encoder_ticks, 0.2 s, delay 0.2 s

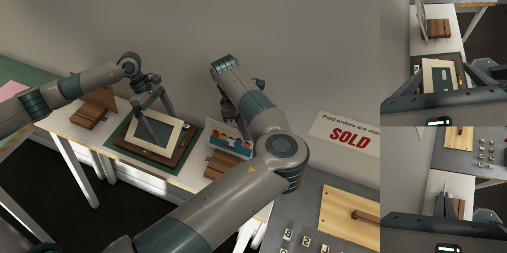R joints 96 33 -101 78 -101 100 133, 715 -345 151, 0 -41 -91, -100 -1 1, 2. L joints 65 13 -57 78 -98 88 -32, 660 -63 99, -11 -50 -86, -99 -1 13, 128. Torso joints 728. Base. Camera 89 -418 897, 59 27 -76, 43 -90 2
3143,2425,896,2934,901,3186,3556,2,2792,2195,1400,2935,935,3045,1688,128,728,0,0,2048

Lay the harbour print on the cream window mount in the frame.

3177,2440,908,3048,877,3160,3426,0,2774,2177,1386,2853,918,3009,1617,128,728,0,0,2048
